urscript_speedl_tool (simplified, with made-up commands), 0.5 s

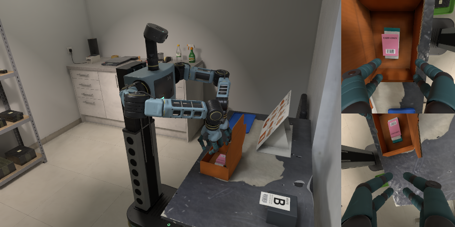R 136 611 954, -3 96 28, 70 22 -67, 19, tips 18 -18 131, 19 18 131, -19 18 131, -19 -18 131. L 230 716 1191, 0 100 0, -86 0 51, 65, tips 19 41 131, 19 -41 131, -19 -41 131, -19 41 131. Base. Camera 856, -3 41 91, 100 7 0

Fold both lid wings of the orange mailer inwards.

right: speedl(in_tool([0.039, 0.023, 0.003, 0.03, -0.02, -0.12]), a=5)
right: rq_move(210)
right: set_thumb([0.000, 0.000, 0.000])
right: set_index([0.000, 0.000, 0.000])
right: set_middle([0.000, 0.000, 0.000])
right: set_ring([0.000, 0.000, 0.000])
left: speedl(in_tool([-0.076, -0.024, -0.070, -0.14, 0.12, 0.02]), a=5)
left: rq_move(163)
left: set_thumb([0.000, -0.028, 0.000])
left: set_index([0.000, 0.023, 0.000])
left: set_middle([0.000, 0.023, 0.000])
left: set_ring([0.000, -0.025, 0.000])
set_base([0.000, 0.000, 0.000])
